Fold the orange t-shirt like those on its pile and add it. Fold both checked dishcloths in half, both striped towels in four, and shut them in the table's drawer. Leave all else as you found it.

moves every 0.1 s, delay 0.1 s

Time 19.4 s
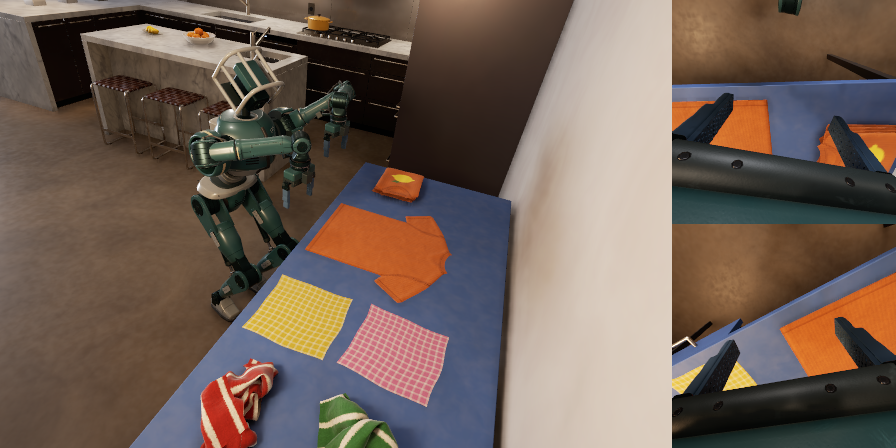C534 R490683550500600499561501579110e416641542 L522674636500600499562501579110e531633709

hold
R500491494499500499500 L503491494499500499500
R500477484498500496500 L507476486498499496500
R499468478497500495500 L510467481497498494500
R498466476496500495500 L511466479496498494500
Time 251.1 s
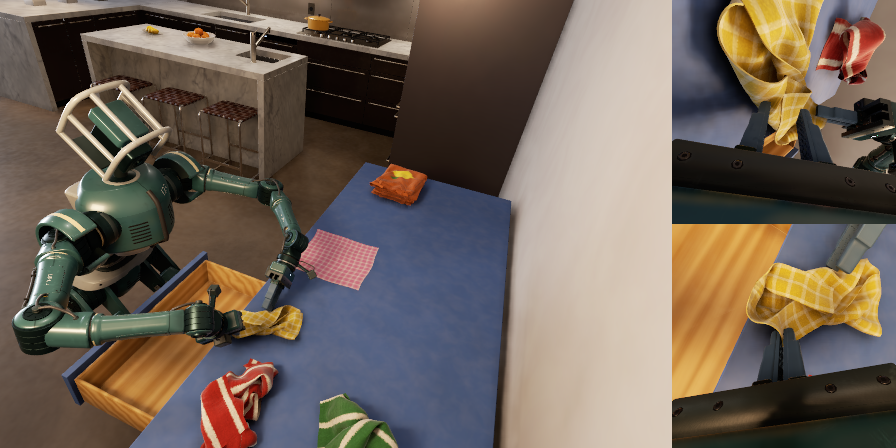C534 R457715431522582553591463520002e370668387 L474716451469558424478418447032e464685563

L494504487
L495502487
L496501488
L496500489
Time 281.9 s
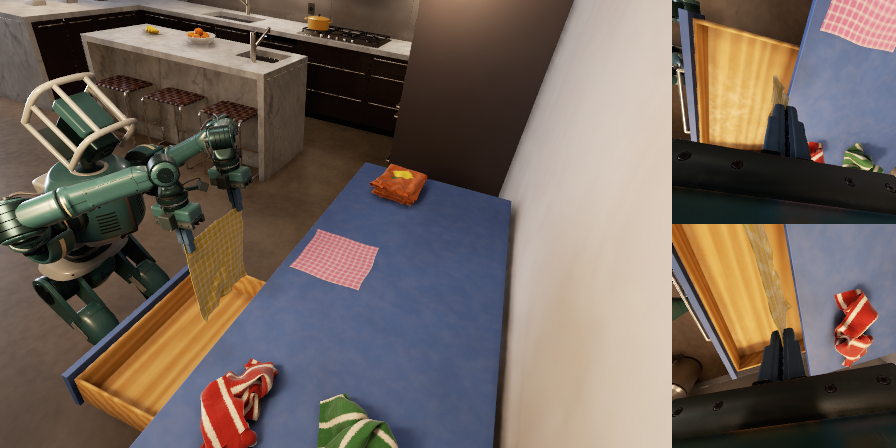C534 R427662448517598493591482463002e352627420 L447661496517598493591482462002e423631569

R484522505501501502500 L484523506501500502500
R487524505501501502500 L487524505501500502500
R489525504 L489525504
R490526504 L490526504500500501500
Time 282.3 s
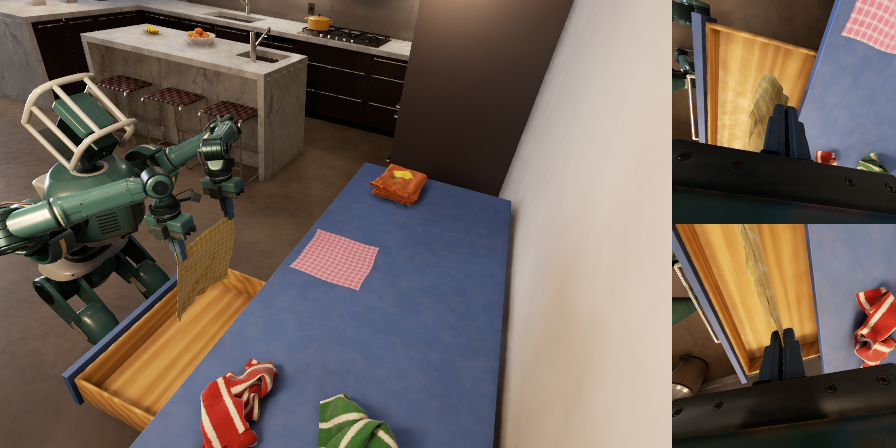C534 R420672450514599494591484462002e348629416 L440672499515599494591484462002e425634575

R490527504 L491527503
R492528503500500501500e498506494 L492528503
R493529503e499506495 L493529503501500501500
R495528502e501507495 L495527502
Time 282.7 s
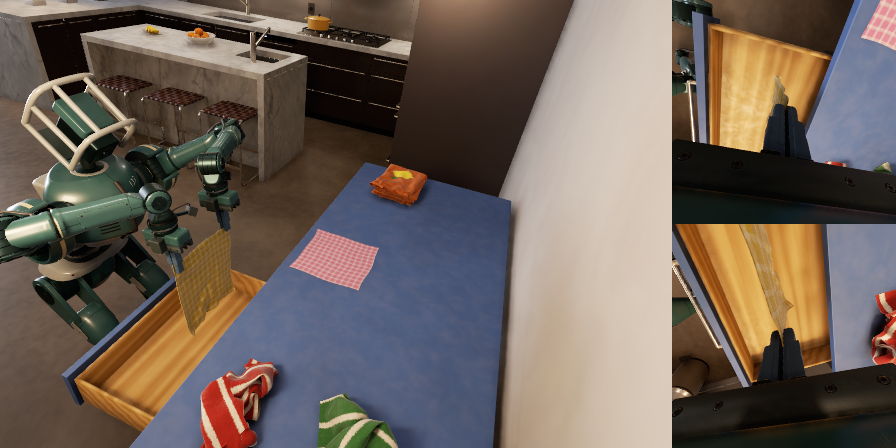C534 R417684452514599494591485462002e347633412 L437684501514599494591485462002e428638578

R497525501 L497524501
R498519501 L498519501500500501500
R499514500500500501500 L499514500
R500508500 L499508500
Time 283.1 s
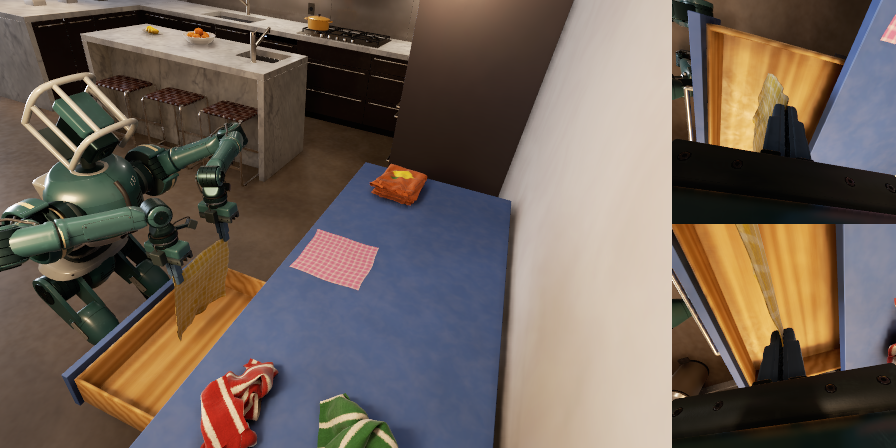C534 R415694452513599494591486462002e347636410 L435694501513599495592486462002e430642579

hold
hold
hold
hold
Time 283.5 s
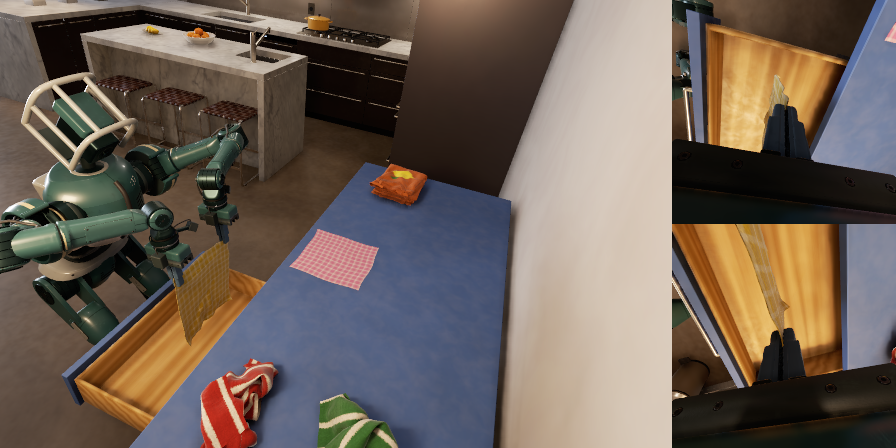C534 R415695452513599494591486462002e348637410 L435695501513599495592486462002e430642579

hold
hold
hold
hold
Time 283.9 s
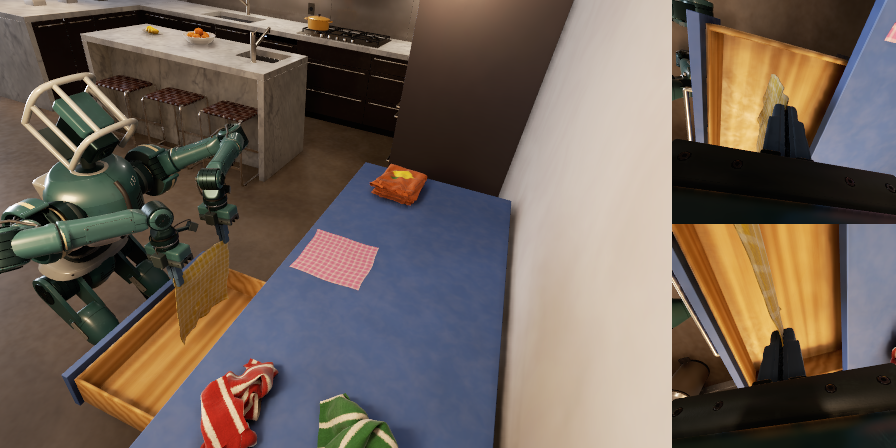C534 R415695452513599494592486462002e348637410 L435695501513599495592486462002e430642579

hold
hold
hold
hold
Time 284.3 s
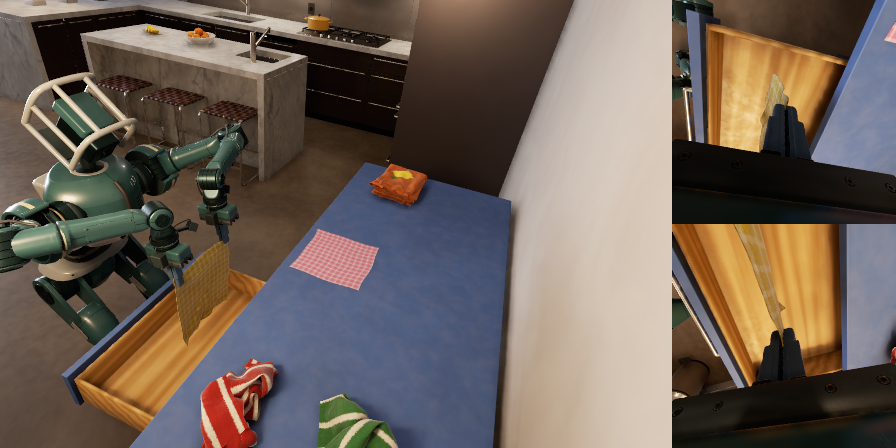C534 R415695452513599494591486462002e348637410 L435695501513599495592486462002e430642579

hold
hold
hold
hold
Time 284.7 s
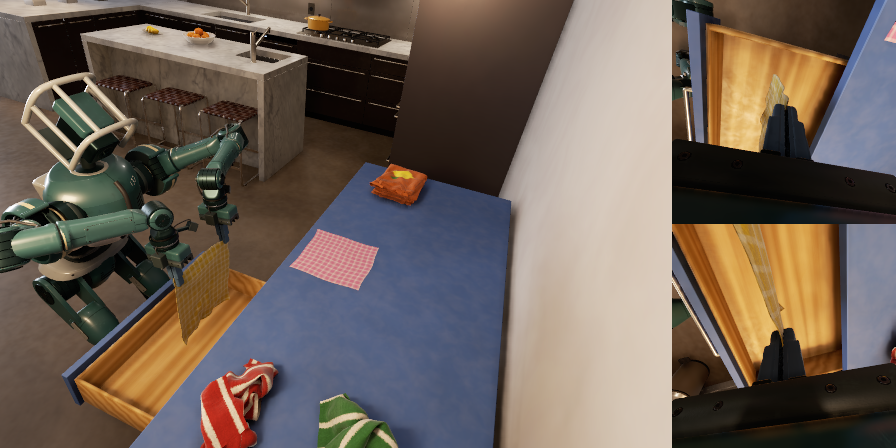C534 R415695452513599494592486462002e348637410 L435695501513599495592486462002e430642579

hold
hold
hold
hold
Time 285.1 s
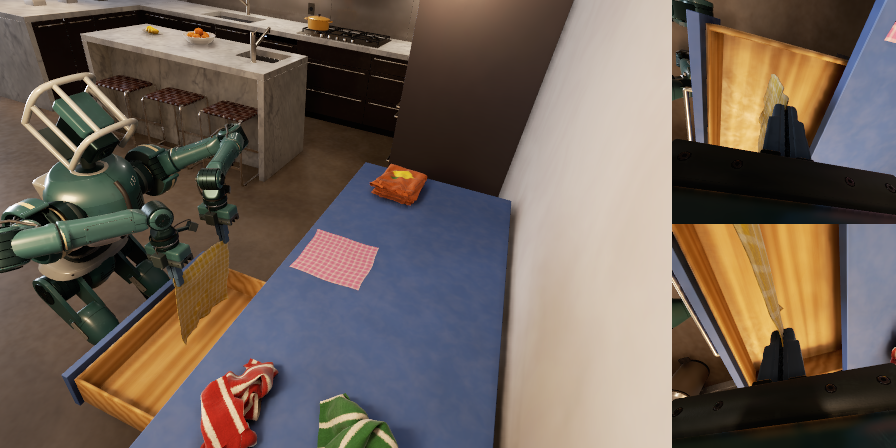C534 R415695452513599494592486462002e348637410 L435695501513599495592486462002e430642579

hold
hold
hold
hold
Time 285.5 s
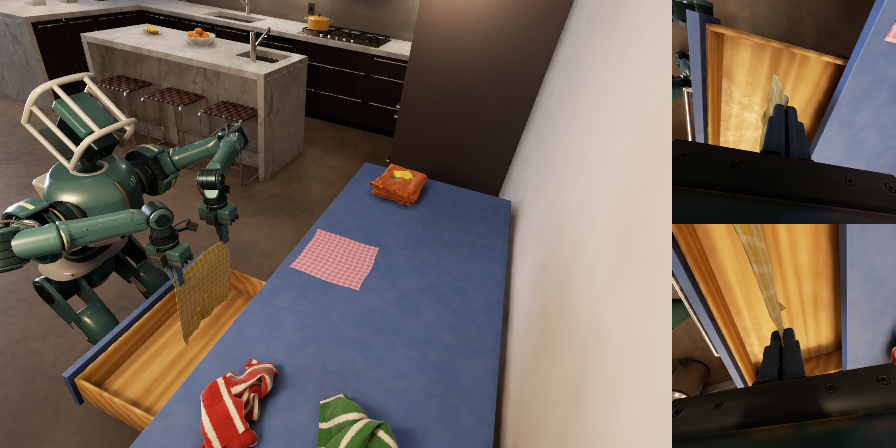C534 R415695452513599494592486462002e348637410 L435695501513599495592486462002e430642579

hold
hold
hold
hold
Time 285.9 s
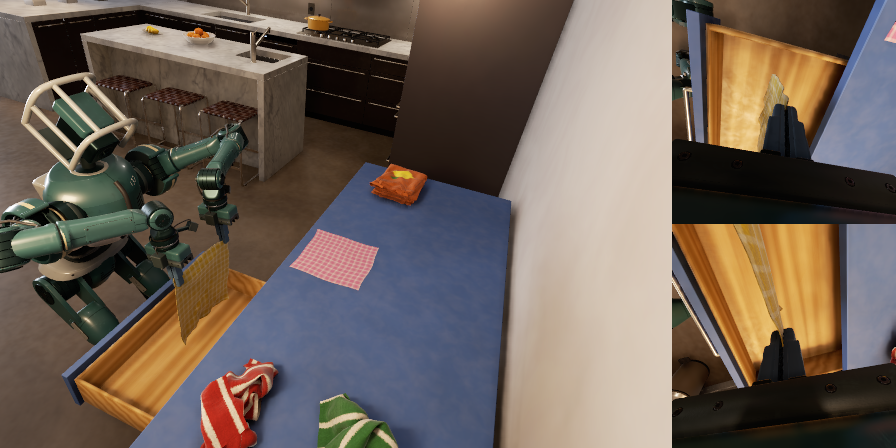C534 R415695452513599494591486462002e348637410 L435695501513599495592486462002e430642579

hold
hold
hold
hold
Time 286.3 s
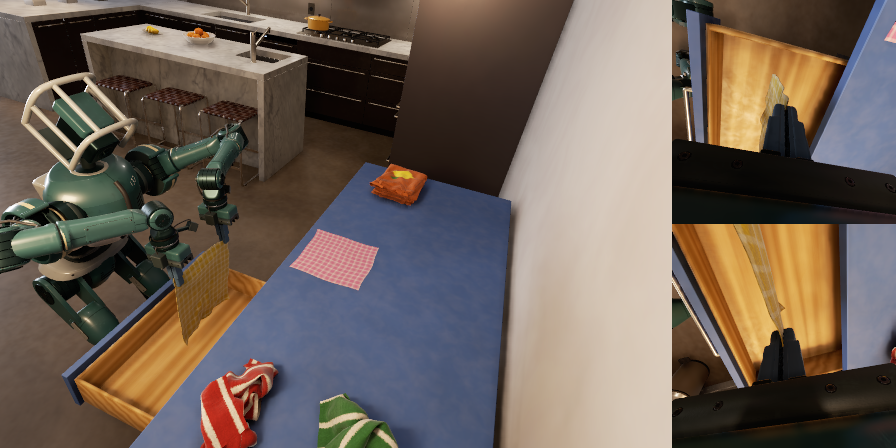C534 R415695452513599494591486462002e348637410 L435695501513599495592486462002e430642579

hold
R503503499 L504503499
R508506497 L508507497
R512510495 L512510495
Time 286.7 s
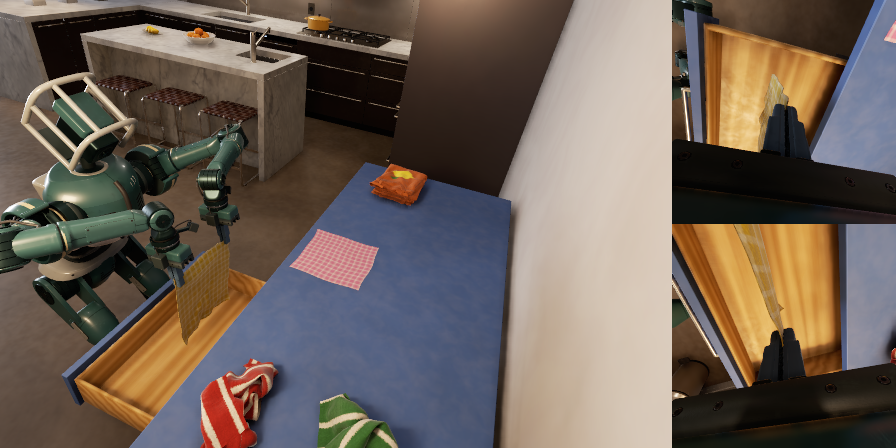C534 R416696452513599494592486462002e348637410 L436696501513599495592486462002e430643579

R515512494 L515512495
R518513494500500499500 L518513494499500499500
R521514493499500497500 L521514493499500497500
R522515491499500496500 L522515492499500497500
